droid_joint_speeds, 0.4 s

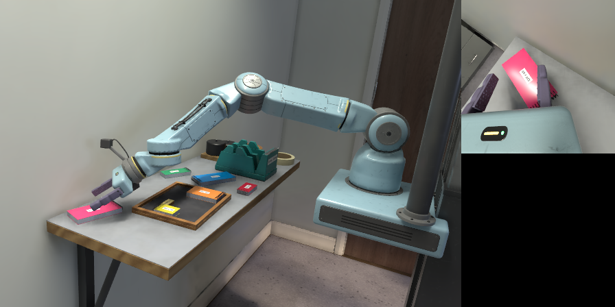R joints -15 78 54 72 -146 34 -100, 658 520 847, 61 57 -55, 69 -73 2, 72. Torso joints 517. Camera 1 1165 1229, 41 -87 -28, -89 -45 9

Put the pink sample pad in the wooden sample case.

[0.06, -0.01, -0.16, -0.17, 0.45, -0.86, -0.25, 0.00, 0.000]
